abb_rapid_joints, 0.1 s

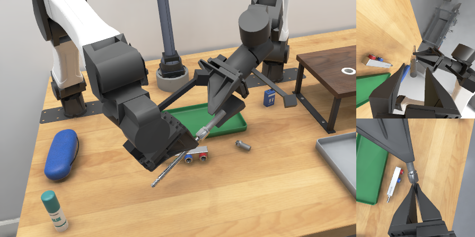R joints 22 34 70 72 62 89, 417 -29 119, -12 46 -88, 92 39 8, 8. L joints 34 -10 137 -8 63 -97, 390 29 151, 39 -81 -43, 30 -33 89, 50. Camera 910 -123 565, -79 11 -61, 19 98 -7
T_ROB_R: MoveAbsJ [21.8,33.9,70.2,72.1,62.0,88.9], vmax, fine, tool0;
T_ROB_R: g_MoveTo 8.1;
T_ROB_L: MoveAbsJ [34.5,-9.5,136.6,-8.1,63.4,-96.7], vmax, fine, tool0;
T_ROB_L: g_MoveTo 49.6;

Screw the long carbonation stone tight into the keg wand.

T_ROB_R: g_MoveTo 3.7;
T_ROB_L: MoveAbsJ [32.1,-13.9,137.6,-4.4,61.0,-96.8], vmax, fine, tool0;
T_ROB_L: g_MoveTo 49.4;
